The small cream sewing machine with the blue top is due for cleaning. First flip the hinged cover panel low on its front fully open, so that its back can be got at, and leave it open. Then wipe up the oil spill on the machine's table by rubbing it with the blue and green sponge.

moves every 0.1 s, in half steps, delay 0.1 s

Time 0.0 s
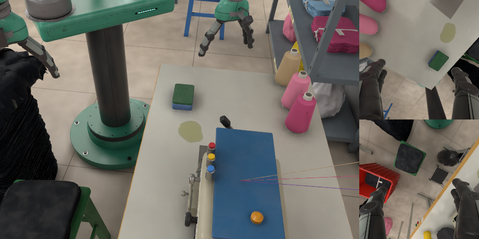C546 R417617392500600500592500538126t500425646i512574647m488574647e403536452 L538634451500600500408500462126t500575645i512426647m488426647e514543506

hold
R511508495498502499500
R526516487498506496500
R547528474495508494500
R565540467491512491500
R574544464491514489500
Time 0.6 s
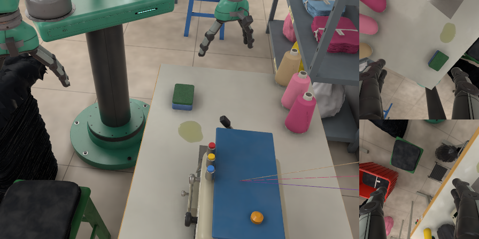C546 R425622387503600497594498534126t500425646i512574647m488574647e406538450 L538634451500600500408500462126t500575645i512426647m488426647e514543506

R576544461491514489500
R580546458489516488500
R579546460489516488500
R579544460488514486500
R577544459488514486500
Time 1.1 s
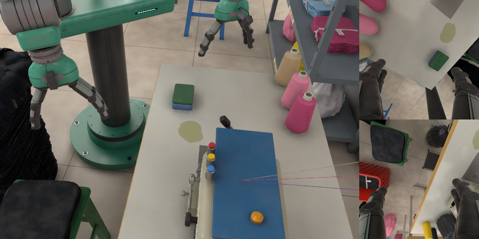C546 R446635377512599489597490520126t500425646i512574647m488574647e417550443 L538634451500600500408500462126t500575645i512426647m488426647e514543506

R579546460489516488500
R579544457488516489500
R579544460486514488500
R581548461488514486500
R577546459489516488500
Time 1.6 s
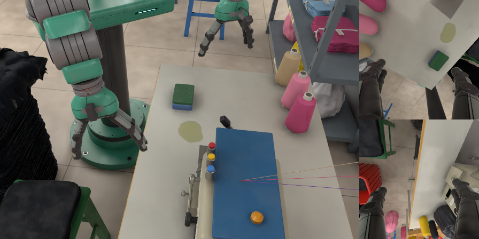C546 R468648365520595478598481508126t500425646i512574647m488574647e429563438 L538634451500600500408500462126t500575645i512426647m488426647e514543506

R578542462488516489500
R569540468488512489500
R553528473490510490500
R531518483
hold
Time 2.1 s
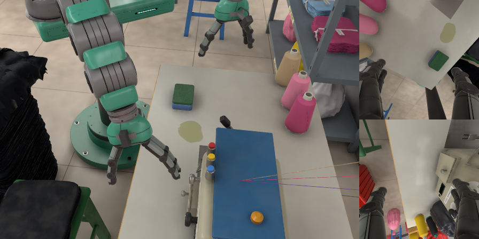C546 R486658356525592468596473498126t500425646i512574647m488574647e441580434 L538634451500600500408500462126t500575645i512426647m488426647e514543506

hold
R500498500
R501498498498500499500
R504502498
R513518492
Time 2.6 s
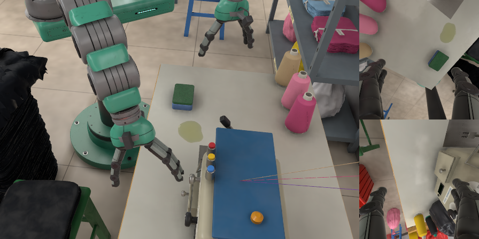C546 R486658356525591467596473498126t500425646i512574647m488574647e441580434 L538634451500600500408500462126t500575645i512426647m488426647e514543506

R524532487
R531538490
R531538495
R524532497
R517524500
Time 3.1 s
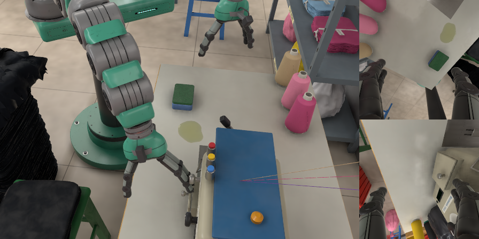C546 R494667354525591468596473498126t500425646i512574647m488574647e447592431 L538634451500600500408500462126t500575645i512426647m488426647e514543506

R510520500
R504514501
R499506502
R494504501
R492504501
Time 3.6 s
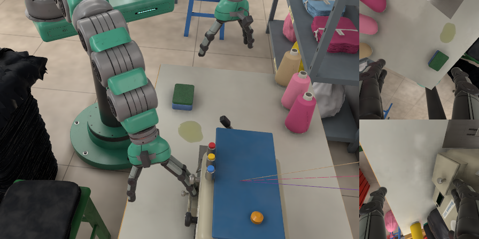C546 R495670354526591467596472498126t500425646i512575646m488574647e448593431 L538634451500600500408500462126t500575645i512426647m488426647e514543506

R489504502
R484504501i500497501
R480506501i500495502
R479510502501500506500i500493503
R475514504501502508500i500491504
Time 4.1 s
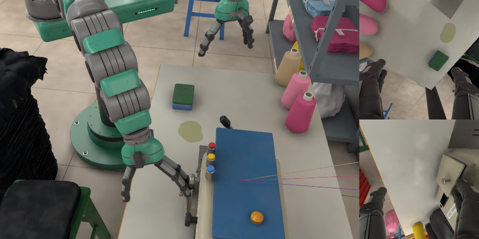C546 R491671354526591467596472498126t500425646i512580644m488574647e445591431 L538634451500600500408500462126t500575645i512426647m488426647e514543506

R471516507502504511500i500489505
R469510505501504513500i500495502
R471510504501504513500
R475510504502504511500i500501500
R482510505503502510500i500503499
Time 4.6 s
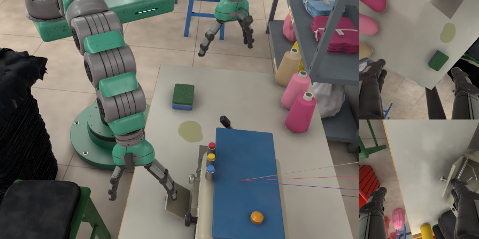C546 R483675356516593468598482495126t500425646i512571648m488574647e445590432 L538634451500600500408500462126t500575645i512426647m488426647e514543506

R486510502501502508500
R490510500
R496508502
R497504500499500502500
R500500500
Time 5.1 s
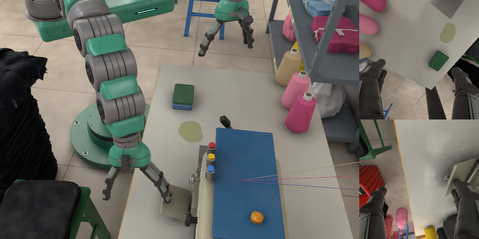C546 R480677356511594468599486493126t500425646i512575647m488574647e445591432 L538634451500600500408500462126t500575645i512426647m488426647e514543506

Ri500499500
hold
R500496500 L498502499t500497500i500504500m500504500
R497480500i500499500 L493508500500504500500t500491500i500509500m500509500
R492458501 L486514502500508500500t500488500i500512500m500512500
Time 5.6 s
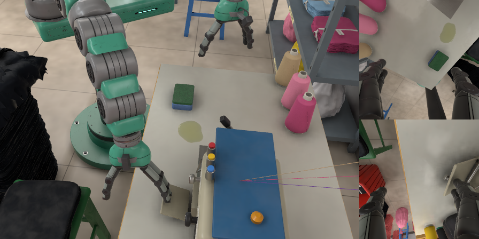C546 R480676356511594468599487493126t500425646i512574646m488574647e445590432 L537634451500600500407500462126t500573646i512428647m488428647e514543506

R486438502 L476522503500512500500t500489500i500511500m500511500
R481426506 L470530501500514500500t500492500i500511500m500511500
R471418514 L463538504500516500500t500494500i500511500m500511500
R463416521 L461542504500520500500t500495500i500510500m500510500
R458418525 L459542503500522500500t500494500i500504500m500504500
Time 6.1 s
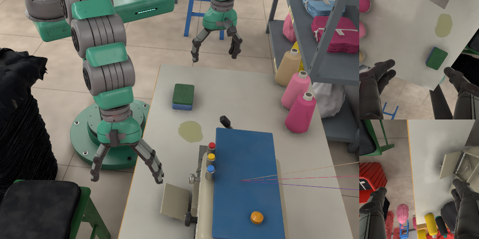C546 R474658358511594467599486494126t500425646i512574646m488574647e441576436 L530642451500600500403500475095t500559646i512446647m488446647e510544505

R458414522 L458540505500520500500t500493500i500503500m500503500
R457418523 L459542503500520500500t500501500i500502500m500502500
R457418523 L459544503500520500500t500494501i500510500m500510500
R458422522 L459542503500520500500t500498500i500501500m500501500
R459420520 L459540503500520500500t500494500i500503500m500503500
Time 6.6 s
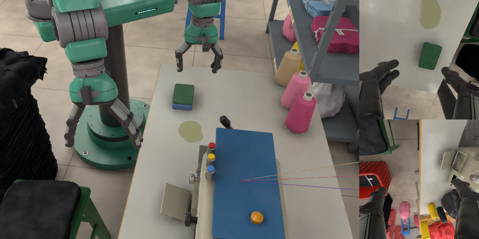C546 R462635365511594467599486494126t500425646i512574646m488574647e431557444 L518654452500600500400500494082t500553646i512454647m488454647e503549502

R467436516 L463538504500518500500t500499499i500496500m500496500
R478458511 L468532504499514502500
R488478506 L474524502499512502500
L483516500500508500500
L493508500500504500500
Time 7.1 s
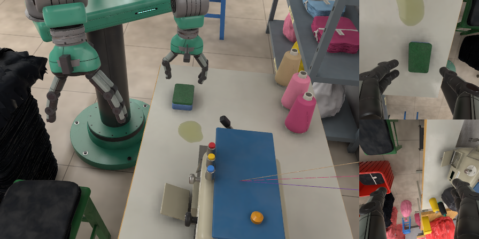C546 R456622368511594468599487494126t500425646i512574646m488574647e425546449 L509663453500600500400500509082t500550646i512451647m488451647e497553500

hold
hold
L500502500
L500522500
L503542500
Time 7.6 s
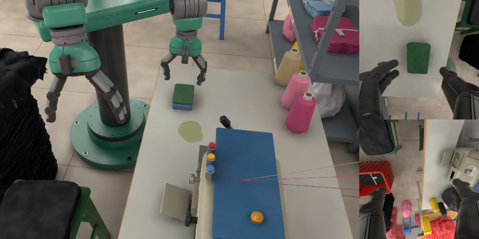C546 R456622368510594468599487493126t500425646i512574646m488574647e425546448 L509664453500600500400500510082t500550646i512451647m488451647e496553500

L503556500
L503562500498502499500
L501558498
L499546502500500500500
L499526502
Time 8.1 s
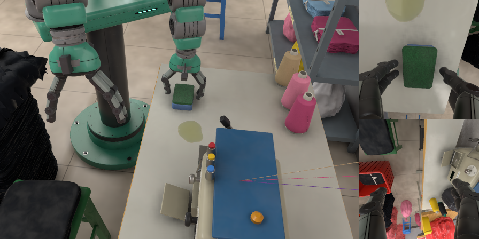C546 R456622368510594468599487493126t500425646i512574646m488574647e425546448 L509679452500600500401500511082t500550646i512451647m488451647e498563495

L500510500
hold
hold
Lt500496500i500502500m500502500
Lt500491500i500508500m500508500
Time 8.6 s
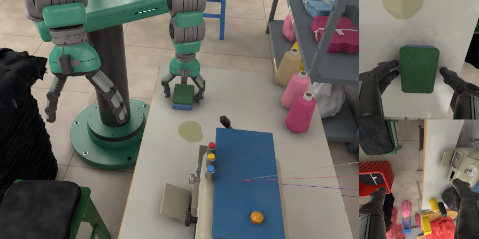C546 R456622368510594468599487493126t500425646i512574646m488574647e425546448 L509682453500600500401500511082t500550646i512451647m488451647e498565494

Lt500488500i500511500m500511500
Li500511500m500511500
Lt500494500i500512500m500512500
Lt500491500i500511500m500511500
Lt500495499i500503499m500503499
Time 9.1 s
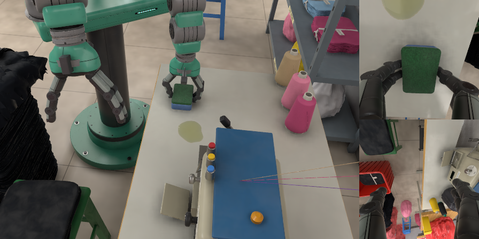C546 R456622368510594468599487493126t500425646i512574646m488574647e425546448 L509682452500600500401500511059t500540646i512463647m488464647e498565494

Lt500484497i500510498m500510498
Lt500476494i500517496m500517496
Lt500475493i500519496m500519496
Lt500478494i500518496m500518496
Lt500485496i500514497m500514497
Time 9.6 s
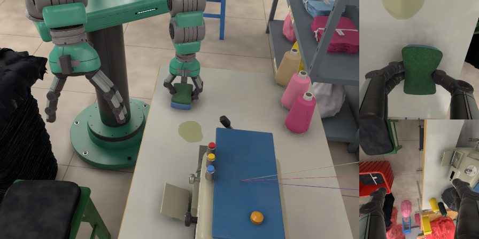C546 R456622368510594468599487493126t500425646i512574646m488574647e425546448 L509682452500600500401500511033t500524643i512474645m488474645e498565494

Lt500492499i500509499m500509499
Lt500496500i500506500m500505500
Lt500497500i500504500m500503500
Lt500497500i500503500m500503500
L500496500t500497500
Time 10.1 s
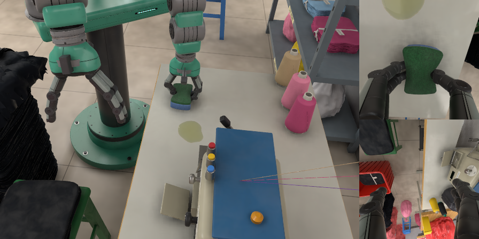C546 R456622368510594468599487493126t500425646i512574646m488574647e425546448 L509682452500600500401500511033t500525645i512475647m488475646e498565494

L500478500t500497499i500503499m500503499
L501462498500498500500t500497499i500503499m500503499
L504462491500488500500i500503499m500503499
L509472484500476500500t500496499
L512486476500462500500i500503499m500503499
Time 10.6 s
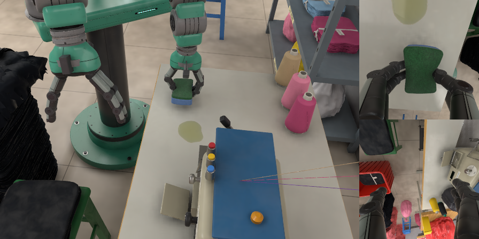C546 R456622368510594468599487493126t500425646i512574646m488574647e425546448 L510674451500600500400500504040t500530646i512472647m488473647e497561496

L513498470500454500500
L513504468500450500500
L515508469500448500500
L515506469500450500500t500496500m500504500
L516504467498450499500
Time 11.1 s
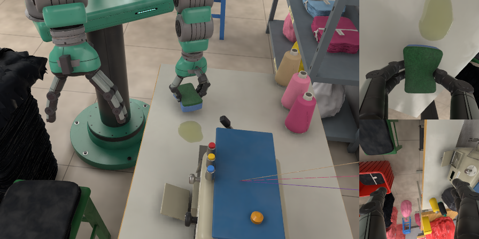C546 R456622368510594468599487493126t500425646i512574646m488574647e425546449 L514674443500600501408500460042t500530646i512471647m488471647e500565491

L515508469498450499500t500495499
L515506469497450500500
L515506469499450502500
L515506469500452500500
L512504472498460499500
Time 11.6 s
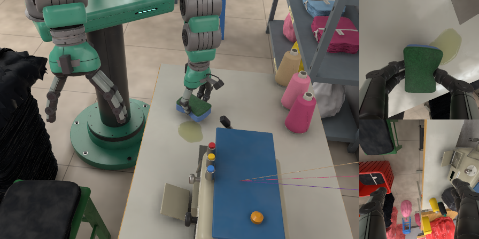C546 R456622368510594468599487493126t500425646i512574646m488574647e425546449 L518676434500600501437500422043t500531646i512471647m488471648e504571486

L509506484498472499500
L505502493498486499500t500495499
hold
hold
hold
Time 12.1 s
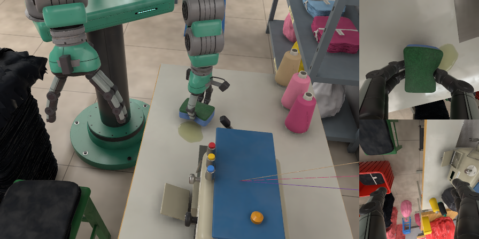C546 R456622368510594468599487493126t500425646i512574646m488574647e425546448 L520677431500600500452500412043t500531646i512471647m488471648e506574484

L500512500
L500524500
L500528500
L498524496
L489514480
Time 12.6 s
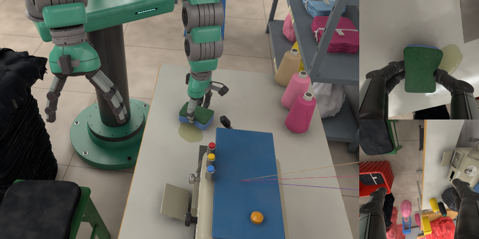C546 R456622368510594468599487493126t500425646i512574646m488574647e425546448 L520681431500600500452500412043t500531646i512471647m488471648e507577483

L481506465
L474504453
L471504451
L470502445
L469506449499498502500
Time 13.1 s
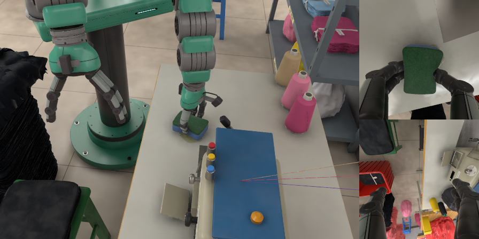C546 R456622368510594468599487493126t500425646i512574646m488574647e425546449 L514682420501600500452501412043t500531646i512471647m488471648e505584477

L471504451
L478502458
L502502480
L523504502
L533502518
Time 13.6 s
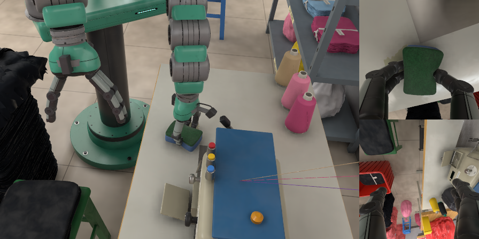C546 R456622368510594468599487493126t500425646i512574646m488574647e425546449 L510682411500600500452500412043t500531646i512471647m488471648e504595471

L535502534i500504500
L531502543
L528500544
L525500544
L525500544
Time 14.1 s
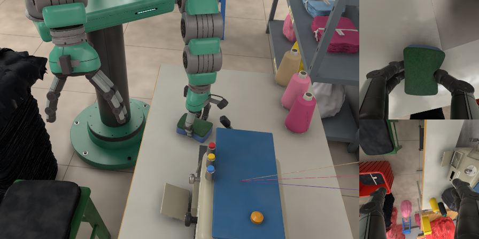C546 R456622368511594468599487493126t500425646i512574646m488574647e425546448 L519682421500600499453499412043t500532646i512471647m488472647e508586477

L523502540503500500500
L519500533
L511500520
hold
hold
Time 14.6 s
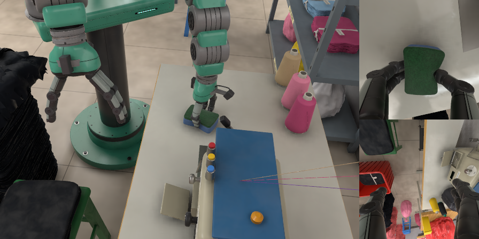C546 R456622368510594468599487493126t500425646i512574646m488574647e425546448 L523682429500600500453500412043t500532646i512471647m488472647e510580482

L500502500
L502498501
L502480501
L499462502500502500500
L493460510500514500500
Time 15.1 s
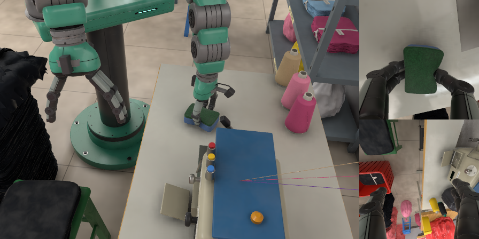C546 R456622368510594468599487493126t500425646i512574646m488574647e425546448 L523679429500600500452500412043t500532646i512471647m488471648e510579482

L490468518500526500500
L486480524500538500500
L484490530502548501500
L482498536503550500500
L480500535501550498500
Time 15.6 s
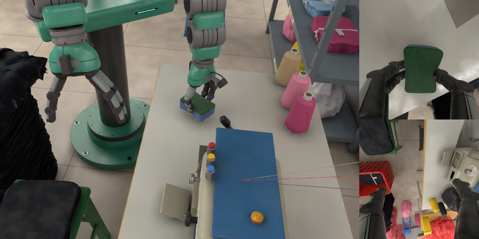C546 R456622368510594468599487493126t500425646i512574646m488574647e425546448 L520674436500600500426500432043t500532646i512471647m488471648e506570487

L480498532500552500500
L480500535502552501500
L480498535502552501500
L480500535502552501500
L482500533500552500500
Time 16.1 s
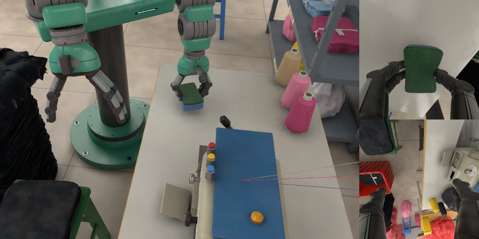C546 R456622368510594468599487493126t500425646i512574646m488574647e425546448 L514674445500600500403500476043t500532646i512471647m488471648e501564492

L484502533501548498500
L487512525503536500500
L491522516502524501500
L493534510502512501500
L497538505
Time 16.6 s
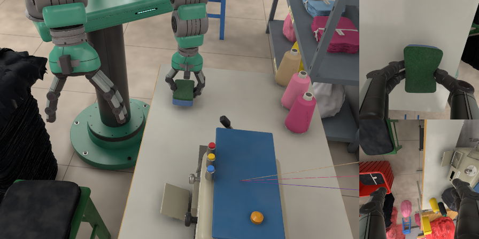C546 R456622368510594468599487493126t500425646i512574646m488574647e425546448 L511677452500600500401500510043t500532646i512471647m488471648e498562495

L500526503500500500500
hold
hold
hold
Lm500503499
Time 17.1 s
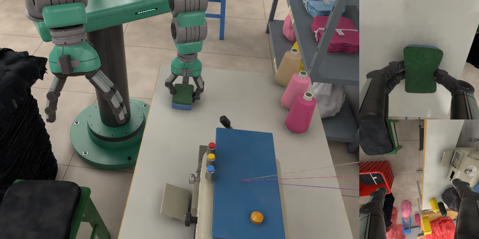C546 R456622368510594468599487493126t500425646i512574646m488574647e425546448 L510681452500600500401500511043t500532646i512471647m488471648e498565494

Lt500506503i500493502m500492502
Lt500528504i500471503m500471503
Lt500538500i500462500m500463500
Lt500533497i500468498m500469498
Lt500518496i500478496m500478496
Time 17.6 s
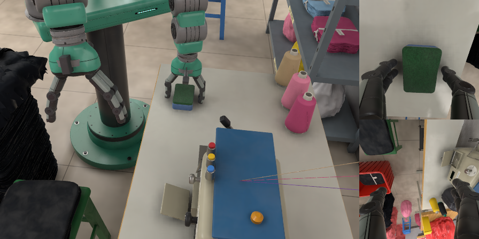C546 R456622368510594468599487493126t500425646i512574646m488574647e425546448 L510681452500600500401500511103t500561649i512441650m488442650e498565494

Lt500510497i500489497
Lm500494498
hold
Lt500500499
Lt500499500
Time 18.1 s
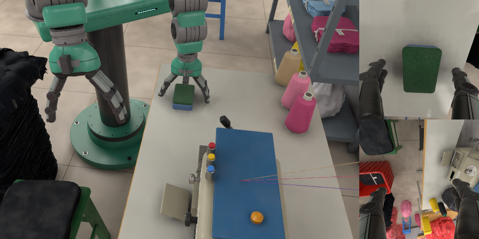C546 R456622368510594468599487493126t500425646i512574646m488574647e425546448 L510681452500600500401500511126t500576645i512426647m488426647e498565494

hold
L500498500
L500484500
L500468500
L500454500
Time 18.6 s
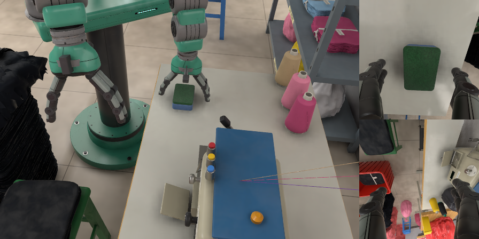C546 R456622368510594468599487493126t500425646i512574646m488574647e425546448 L510679452500600500401500511126t500575645i512426647m488426647e498564494

L500444500
L500428500
L500414500
L501410498
L498416499
